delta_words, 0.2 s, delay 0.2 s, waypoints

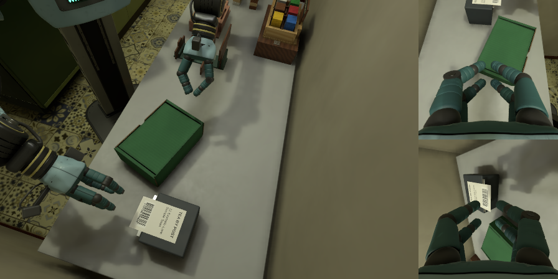R -183 518 140, 68 69 -23, -66 72 22, 26, tips 19 -21 131, 19 21 131, -19 21 131, -19 -21 131. L -8 489 435, -15 74 -66, -97 0 23, 8, tips 19 12 131, 19 -12 131, -19 -12 131, -19 12 131. Base. Camera 653, 6 87 49, 100 -7 0

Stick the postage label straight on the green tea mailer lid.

R right 30 down 40 near 10 tipaway 0 close 1t500500500i500500500m500500500r500500500 L near 1 open 1t500501499i500500500m500500500r500500500 B500500500
